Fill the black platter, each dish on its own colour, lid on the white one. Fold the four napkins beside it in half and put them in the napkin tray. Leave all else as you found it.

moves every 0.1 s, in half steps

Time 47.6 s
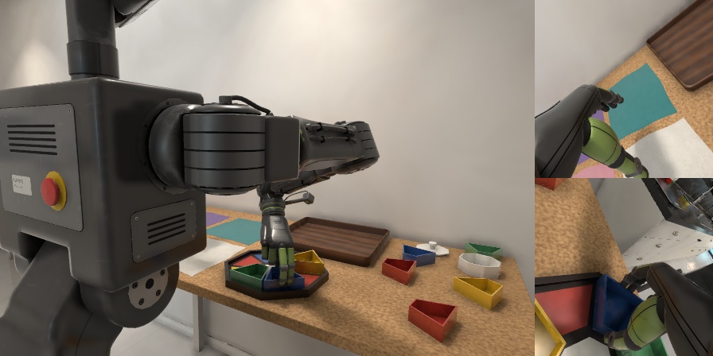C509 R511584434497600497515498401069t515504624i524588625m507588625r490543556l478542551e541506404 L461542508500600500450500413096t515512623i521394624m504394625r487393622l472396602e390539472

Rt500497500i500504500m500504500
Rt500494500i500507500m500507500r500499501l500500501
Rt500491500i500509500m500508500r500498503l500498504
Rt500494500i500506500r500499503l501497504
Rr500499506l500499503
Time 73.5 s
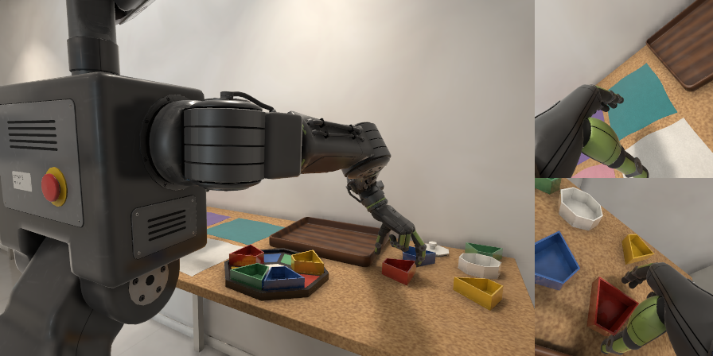C509 R591581454500600500580500440090t515494624i524599625m506600625r490540566l479539560e545507401 L462542508500600500450500413096t515512623i521394624m504394625r487393622l472396602e389538471

R503536497
R503528497
R500516497
R498506499
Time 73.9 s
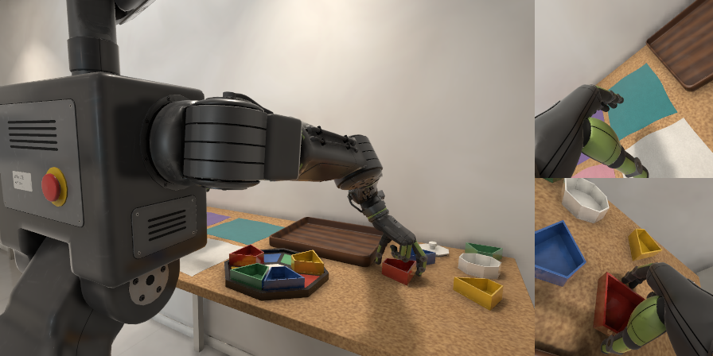C509 R592588454499600499580500440090t515494624i524599625m506600625r490540566l479539560e542513403 L462542508500600500450500413096t515512623i521394624m504394625r487393622l472396602e389538471

hold
hold
hold
Rt500513500i500487500m500488500
hold
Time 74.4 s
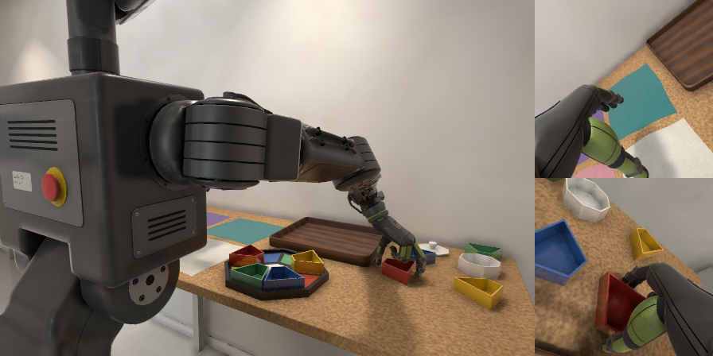C509 R592588454500600500580500440084t515498624i524596626m506597625r490540566l479539560e541513403 L462542508500600500450500413096t515512623i521394624m504394625r487393622l472396602e389538471

Rt500512500i500489500m500488500
Rt500501500i500501500m500501500
Rt500507501i499498501m500499500r500500498l500501498
Rt500514500i499495500m500496499r500500497l500500497
Rt501515500i499492500m500494499r500500497l501500497
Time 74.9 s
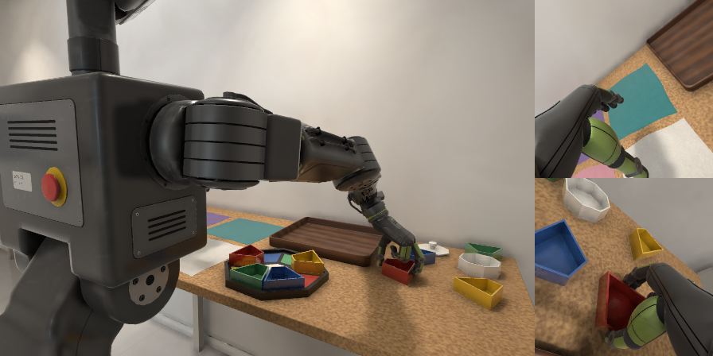C509 R592588454500600500580500440069t515505625i523590626m506590625r490540564l479539558e541513403 L462542508500600500450500413096t515512623i521394624m504394625r487393622l472396602e389538471

Rt501515499i500490500m500492499r500500497l501500497
Rt501516499m500491499r500500497
Rr500500497l500500498
Rr500500497l500500498
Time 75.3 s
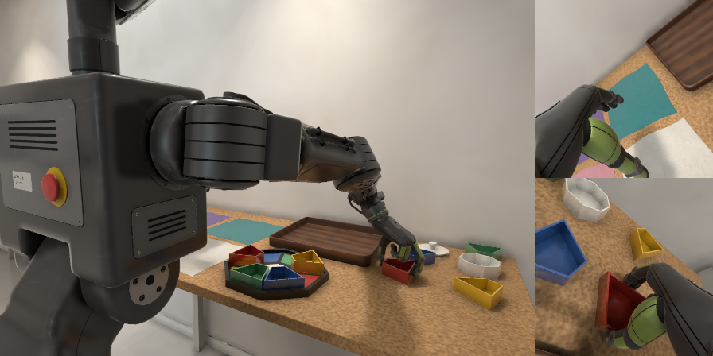C509 R592588454500600500580500440068t515506624i524589626m506589625r490540561l479539555e541513403 L462542508500600500450500413096t515512623i521394624m504394625r487393622l472396602e389538471

R498490496
R498480496r500501498l500501498
R498466496
R498456496
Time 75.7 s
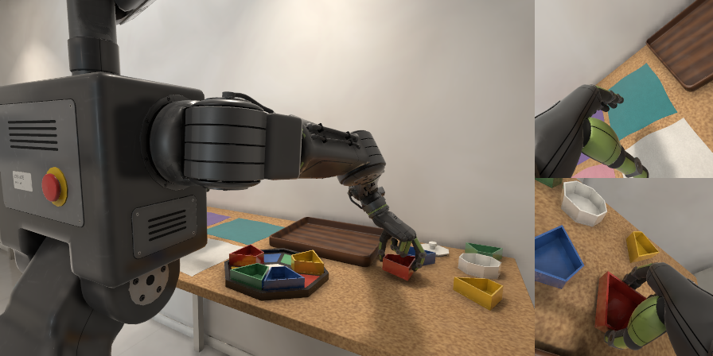C509 R592584454500600500580500440068t515506624i524589626m506589625r491540558l479540553e543510402 L462542508500600500450500413096t515512623i521394624m504394625r487393622l472396602e389538471

R498448496r499501499l500501499
R498444496
R485448496503500500500e510458491 Le503500500
R471458491r500501499l500501499
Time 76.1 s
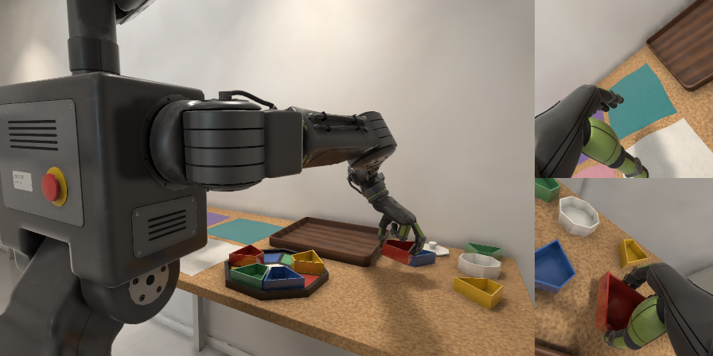C509 R590573454500600501580501440068t515506624i524589626m506589625r490541557l478541552e547502399 L462542508500600500450500413096t515512623i521394624m504394625r487393622l472396602e389538471

R458474488500500500500
R451486487
R446494489r500501499
R444496490
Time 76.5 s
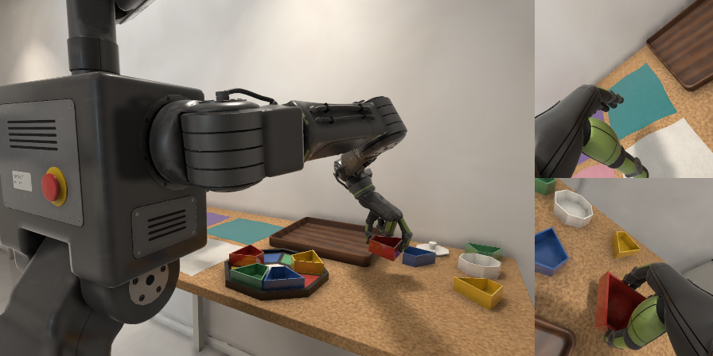C509 R580571452500600501580501440068t515506624i524589626m506589625r490542556l478542551e549496396 L462542508500600500450500413096t515512623i521394624m504394625r487393622l472396602e389538471

R444496490
R445496488
R445496488500498500500
R446496489
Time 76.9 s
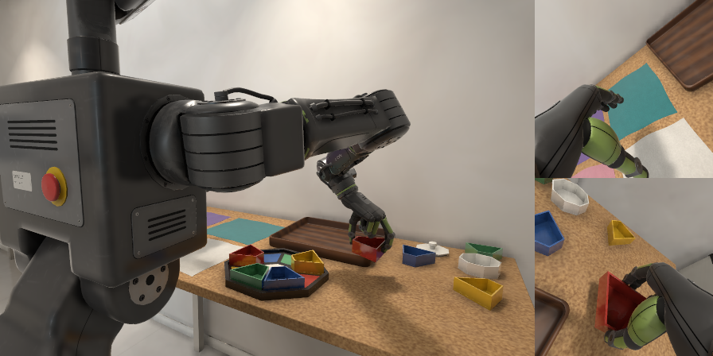C509 R568571450500600501581501441068t515506624i524589626m506589625r490543556l478542551e550493395 L462542508500600500450500413096t515512623i521394624m504394625r487393622l472396602e389538471

R446498489
R445498488
R445496488
R445496488
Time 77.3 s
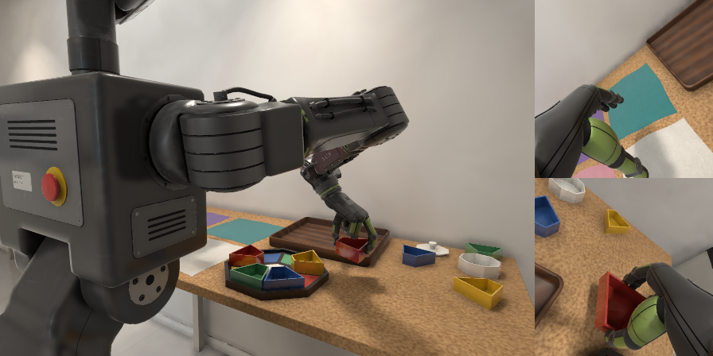C509 R556571448500600501581501441068t515506624i524589626m506589625r490543556l478542551e549491395 L462542508500600500450500413096t515512623i521394624m504394625r487393622l472396602e389538471

R445496488
R446498489
R445496491
R446496489
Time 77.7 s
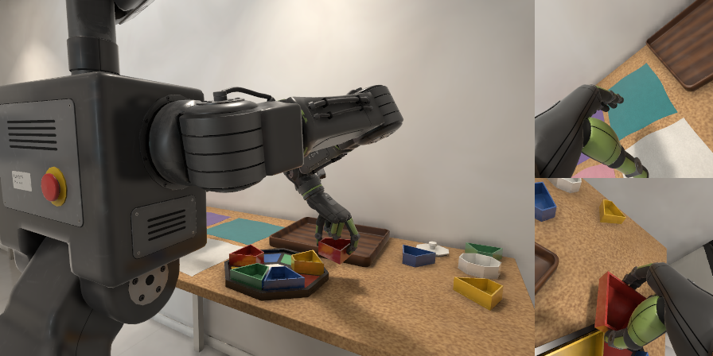C509 R546571446500600501581501441068t515506624i524589626m506589625r490543556l478542551e548490397 L462542508500600500450500413096t515512623i521394624m504394625r487393622l472396602e389538471

R445498488
R445498488
R445498488
R446498489
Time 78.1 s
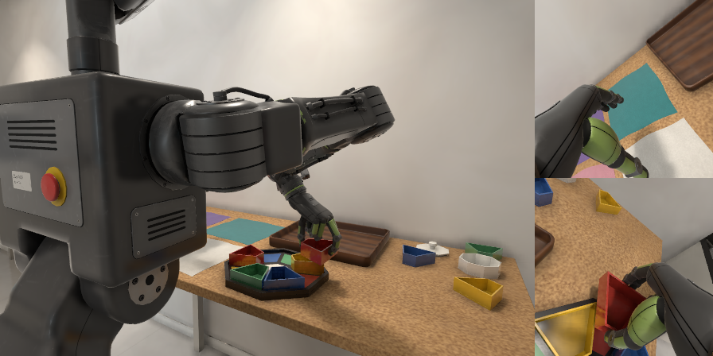C509 R533571444500600501581501441068t515506624i524589626m506589625r490543556l478542551e545490400 L461542508500600500450500413096t515512623i521394624m504394625r487393622l472396602e389538471

R452502489t502516500i499491500m499492500
R461508491e482504519
R474516494e484504516
R488518495e491510511
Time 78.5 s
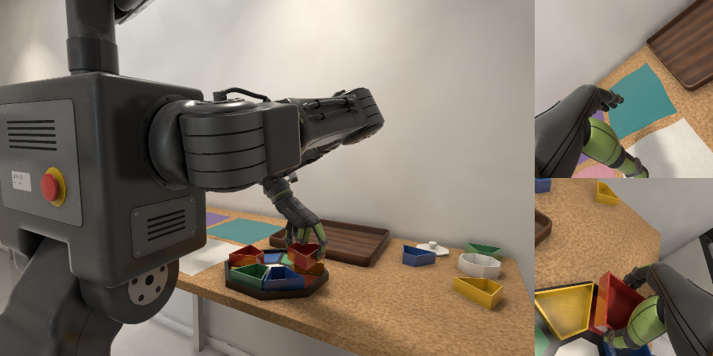C509 R525573443500600501581501441068t516505625i524589625m506588626r490543556l478542551e542491403 L461542508500600500450500413096t515512623i521394624m504394625r487393622l472396602e389538471

R497514497
R501506498
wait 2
Rt500517499m500493499
hold
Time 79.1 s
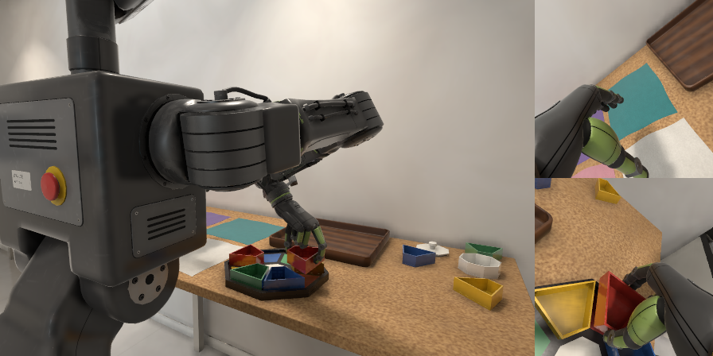C509 R525575443499600501581501441068t516505625i524589625m506588626r490543556l478542551e542492404 L461542508500600500450500413096t515512623i521394624m504394625r487393622l472396602e389538471

hold
R501496498
hold
R501498498
Rt499516499
hold
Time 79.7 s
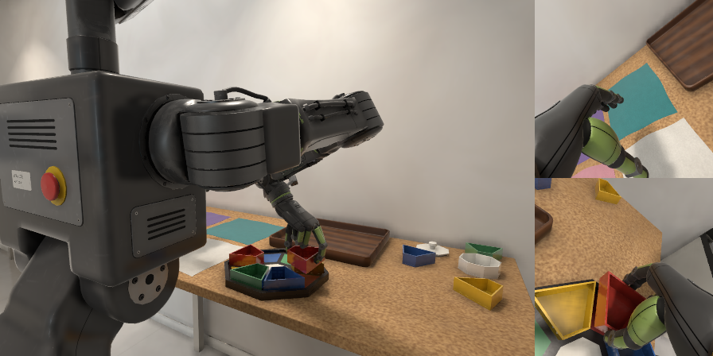C509 R526575443499600501581501441068t515506625i524589625m506589626r490543556l478542551e542492403 L461542508500600500450500413096t515512623i521394624m504394625r487393622l472396602e389538471

hold
R500500497500498500500
R500504497498498499500
R498508496
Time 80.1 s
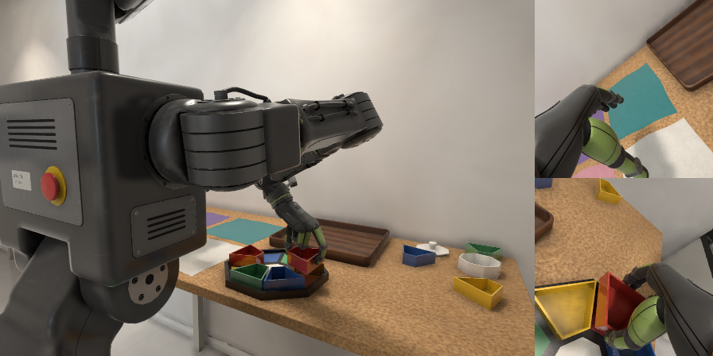C509 R526576443500600500581500442068t515506624i524589625m506589626r490543556l478542551e541493404 L461542508500600500450500413096t515512623i521394624m504394625r487393622l472396602e389538471

R497508497499498502500
R498508499
R498508499
R500510497
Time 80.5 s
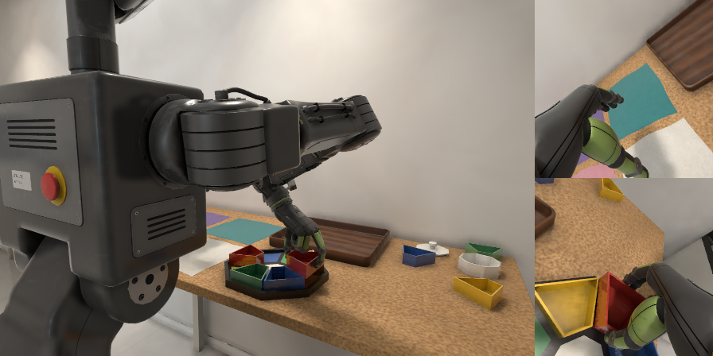C509 R525578443499600499582500442068t515506624i524589625m506589626r490543556l478542551e541494404 L461542508500600500450500413096t515512623i521394624m504394625r487393622l472396602e389538471

R500510497
R500510497
R500508497
R501508498
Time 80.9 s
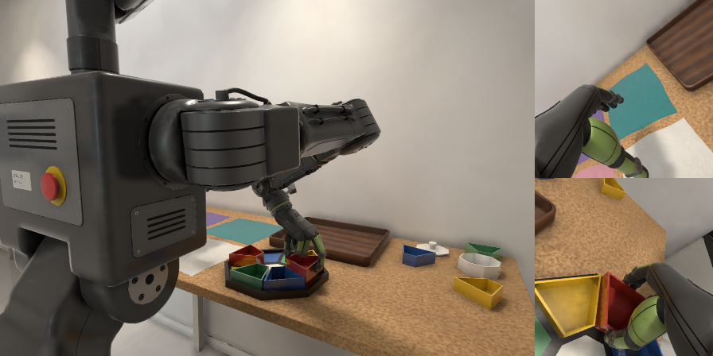C509 R525581443499600499582500442068t514506624i524589625m506589625r490543556l478542551e541496405 L461542508500600500450500413096t515512623i521394624m504394625r487393622l472396602e389538471

R501508498
R500510497
R500510497
R500510497
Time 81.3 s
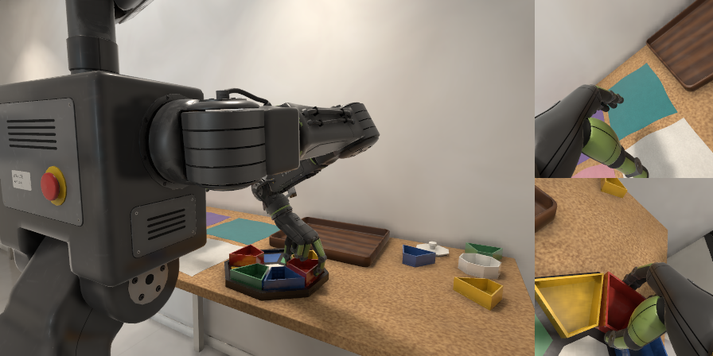C509 R525584443499600499582500442068t514505624i524589625m506589625r490543556l478542551e541497405 L461542508500600500450500413096t515512623i521394624m504394625r487393622l472396602e389538471

R498508499t502516499
R498508499
R500506497
R501504498
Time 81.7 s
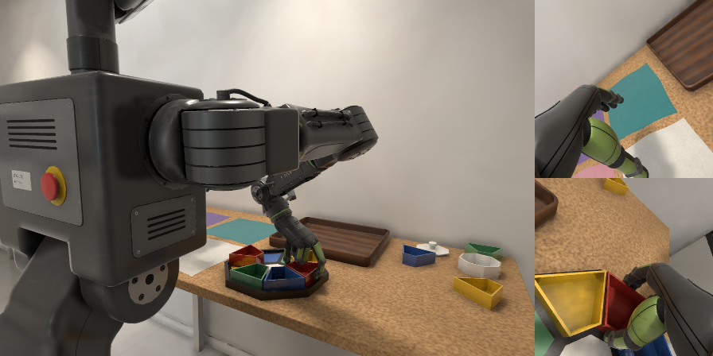C509 R525586443499600499582500442068t516505624i524589625m506589625r490543556l478542551e540499405 L461542508500600500450500413096t515512623i521394624m504394625r487393622l472396602e389538471

R501502498
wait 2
Rt500509500i500495500m500496500
Rt500501500i500499500m500499500
Rt500498500i500502500m500502500
Rt500496500i500504500m500504500
Rt500491500i500510500m500509500r500499502l500499501
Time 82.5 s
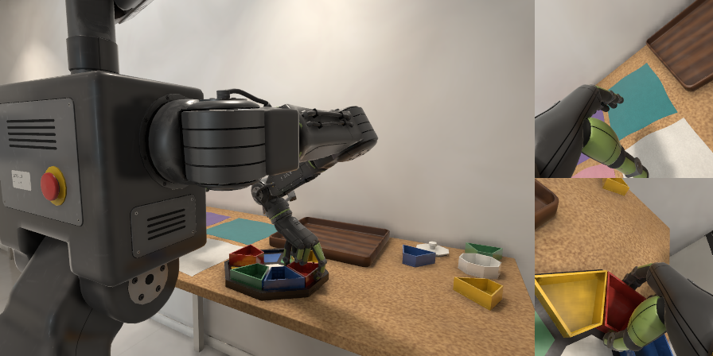C509 R525586443499600499582500442073t515502624i524591625m506591625r490543556l478542551e540499406 L461542508500600500450500413096t515512623i521394624m504394625r487393622l472396602e389538471

Ri500508500r500499504l501498503
Ri500504500r500497504l501498506
R500498497t500499500r500499506l500500504
Rl500499502
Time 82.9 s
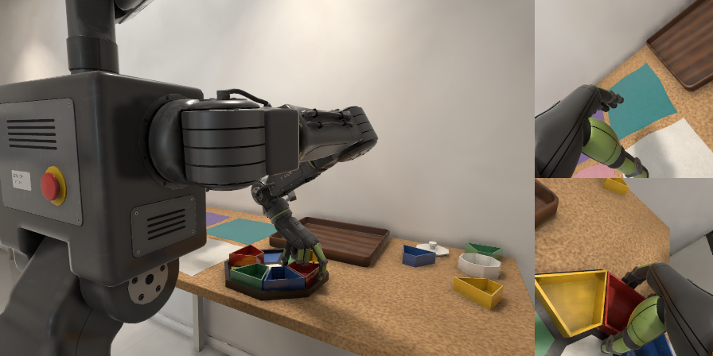C509 R525586443499600499582500442089t515495624i524598626m506598625r490540562l478540556e540499406 L461542508500600500450500413096t515512623i521394624m504394625r487393622l472396602e389538471

Rr500500504l500500502
hold
Rr500500502
Rl500500501
R500490497i500501500m500501500
R500474497
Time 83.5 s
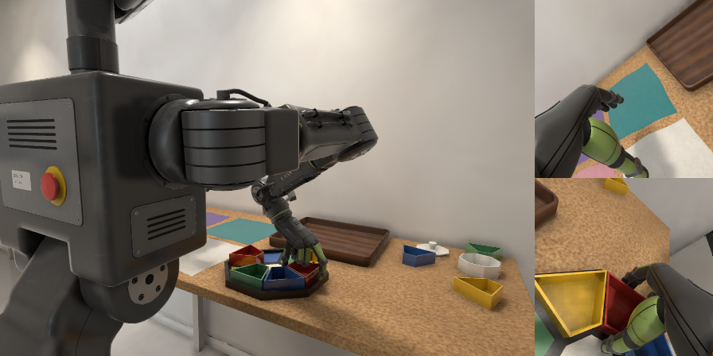C509 R525585443499600499582500442089t515495624i524599626m506598625r490540566l478540558e540499405 L461542508500600500450500413096t515512623i521394624m504394625r487393622l472396602e389538471

R505456497501498498500l501499501
R517444496501496498500
R538448492501492498500
R564470488500486500500
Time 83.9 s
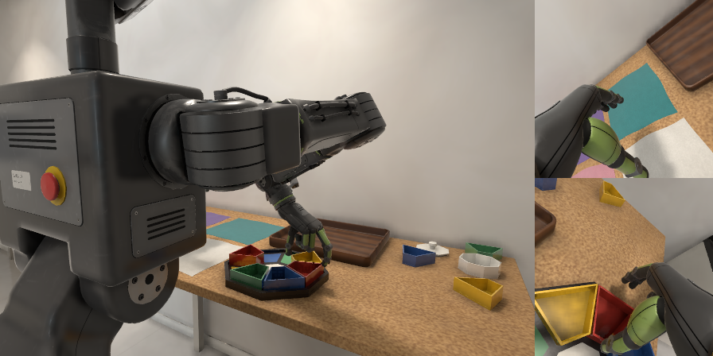C509 R529575443500600500583500445089t515495624i524599626m506599625r490540566l479539559e544492402 L461542508500600500450500413096t515512623i521394624m504394625r487393622l472396602e389538471

R584488484500480500500
R588496482500478500500
R587496484500478500500
R587496484498478499500
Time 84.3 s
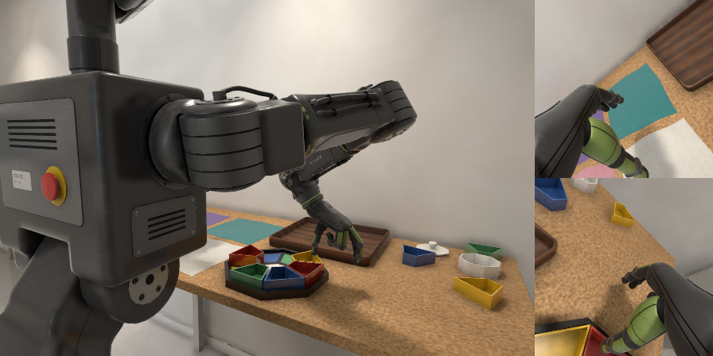C509 R547574439499600500591501458089t515495624i524599626m506599625r490540566l479539559e552489391 L462542508500600500450500413096t515512623i521394624m504394625r487393622l472396602e389538471

R587494484500478497500
R584496484501480498500e535512443
R585496482500480500500e533518442
R587496484500478500500e531520437
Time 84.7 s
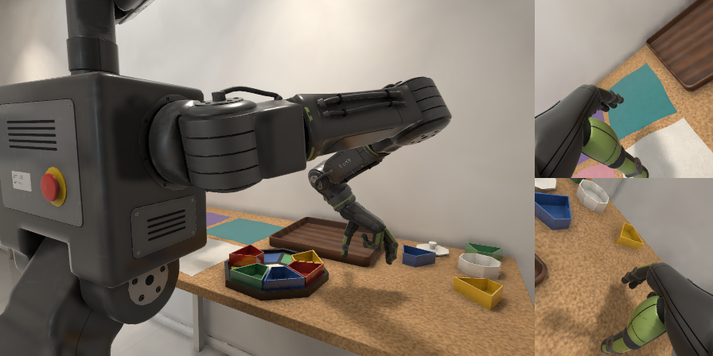C509 R566574436500600499596500473089t515495624i524599626m506599625r490540566l479539559e560490378 L462542508500600500450500413096t515512623i521394624m504394625r487393622l472396602e389538471

R585494485501478498500e526516441
R587496484501480498500
R585496485501480498500
R585494485500478500500
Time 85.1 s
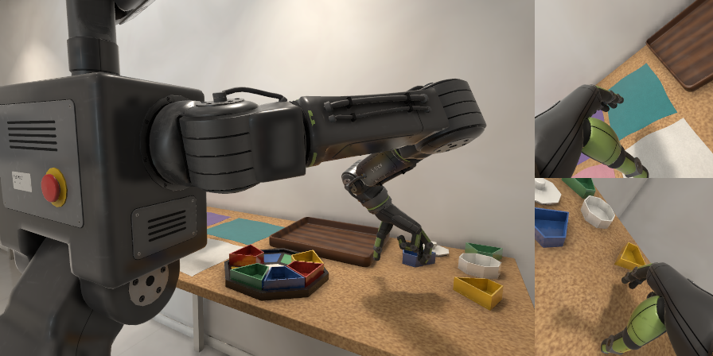C509 R585573433500600500599500489089t515495624i524599626m506599625r490540566l479539559e564492366 L462542508500600500450500413096t515512623i521394624m504394625r487393622l472396602e389538471

R584494484500478500500e513518453
R584494484501478498500
R587496484501478498500
R585496485500478500500
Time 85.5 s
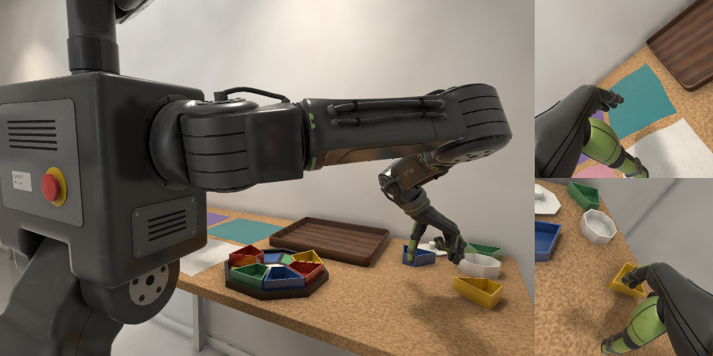C509 R601573430500600500600500504089t515495624i524599626m506599625r490540566l479539559e567495358 L462541508500600500450500413096t515512623i521394624m504394625r487393622l472396602e389538471

R582496485500480500500
R582494485501480498500
R580496486501480498500
R570498488501482498500
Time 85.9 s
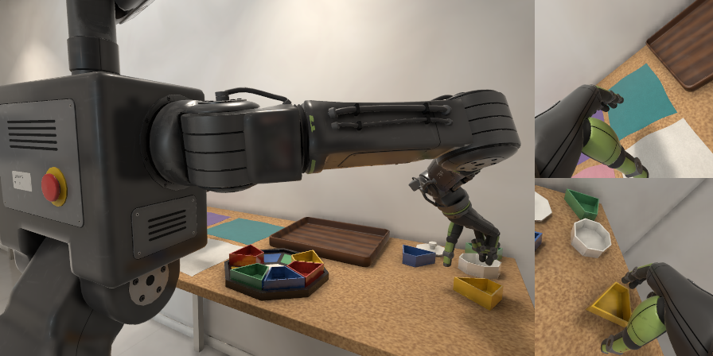C509 R622573426500600500598500521089t515495624i524599626m506599625r490540566l479539559e567498355 L462542508500600500450500413096t515512623i521394624m504394625r487393622l472396602e389538471

R553504489501486498500
R528516495501490498500
R510520498
hold
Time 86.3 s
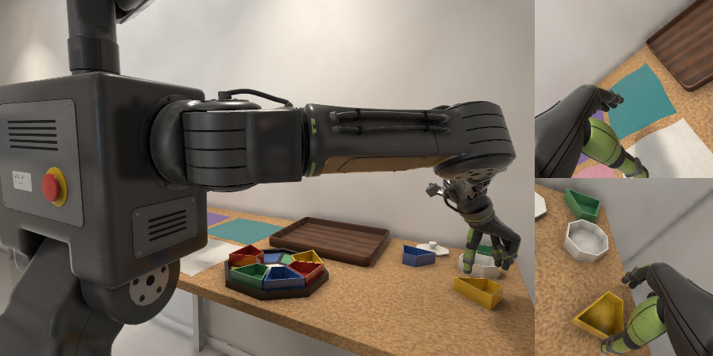C509 R630576425500600500596500528089t515495624i524599626m506599625r490540566l479539559e567501357 L462542507500600500450500413096t515512623i521394624m504394625r487393622l472396602e389538471

hold
hold
hold
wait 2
R494496501
